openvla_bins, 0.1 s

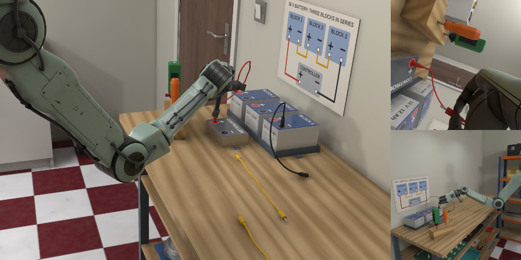R 134 -144 1515, 71 9 69, -63 -36 69, 0, tips 23 43 128, 25 67 130, 8 54 75, -14 53 67. Base. Camera 1530, 4 -91 -40

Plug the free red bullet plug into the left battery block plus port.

134 130 124 128 130 129 1 128 128 128 128 128 128 128 128 128 128 128 128 128 128 131
